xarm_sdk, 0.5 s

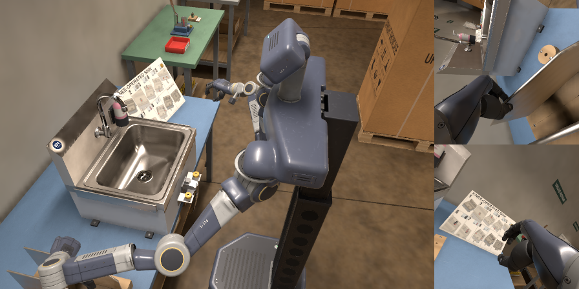R 377 -482 999, 53 -20 -82, 77 -28 57, 30, tips 15 24 124, 24 69 125, 7 69 125, -10 40 66, -21 39 59. L 650 416 932, 57 0 -82, 0 100 0, 0, tips 15 -39 124, 17 -50 125, 7 -44 66, -10 -40 58, -21 -40 53. Base. Camera 72 800 1927, 15 -71 -69, -97 -22 2
right.set_servo_cartesian([377.2, -481.8, 999.0, 145.3, 0.1, 69.8])
right.set_gripper_position(269)
right.move_thumb(14.8, 23.9, 124.4)
right.move_index(23.7, 69.5, 125.0)
right.move_middle(6.6, 69.2, 124.8)
right.move_ring(-9.8, 40.5, 65.7)
right.move_little(-21.0, 39.0, 59.2)
left.set_servo_cartesian([650.0, 416.2, 931.9, -179.8, 35.0, -179.8])
left.set_gripper_position(0)
left.move_thumb(14.9, -39.4, 124.3)
left.move_index(16.8, -50.4, 125.3)
left.move_middle(6.5, -43.7, 66.1)
left.move_ring(-9.7, -40.4, 58.4)
left.move_little(-21.4, -40.5, 52.9)
base.move(0.0, 0.0, 0.0)

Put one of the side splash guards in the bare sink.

right.set_servo_cartesian([377.0, -481.8, 999.0, 145.2, 0.1, 69.8])
right.set_gripper_position(270)
right.move_thumb(14.6, 23.6, 124.0)
right.move_index(23.6, 69.5, 125.0)
right.move_ring(-9.9, 40.5, 64.9)
right.move_little(-21.6, 39.1, 58.7)
left.set_servo_cartesian([650.1, 416.5, 959.5, -180.0, 35.0, -179.9])
left.move_thumb(20.0, -78.5, 102.4)
left.move_index(24.8, -13.8, 102.2)
left.move_middle(6.5, -44.8, 63.1)
left.move_ring(-9.8, -41.2, 56.8)
left.move_little(-21.2, -41.0, 51.9)
base.move(0.1, -0.2, 0.0)
